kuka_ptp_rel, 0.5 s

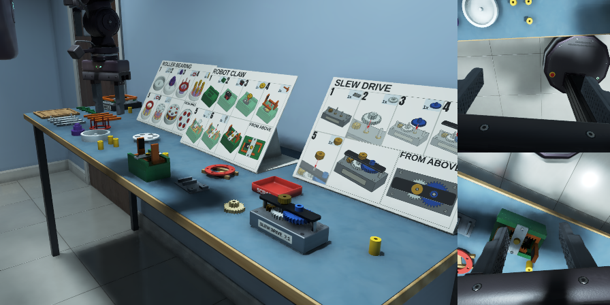R joints 102 3 -106 110 -72 5 161, 329 52 197, 1 0 -100, -59 81 -1, 55. L joints 9 128 2 125 -75 37 128, 347 376 384, 0 0 -100, 0 -100 0, 110. Torso joints 811. Base. Camera 82 -943 375, 49 82 -29, 86 -51 0

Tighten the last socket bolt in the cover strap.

R: PTP_REL {A1 1.08, A2 0.38, A3 1.73, A4 2.63, A5 -1.07, A6 0.84, A7 2.37}
R: GRIP(59.8)
L: PTP_REL {A1 0.07, A2 -0.08, A3 -0.10, A4 0.09, A5 0.02, A6 -0.11, A7 0.03}
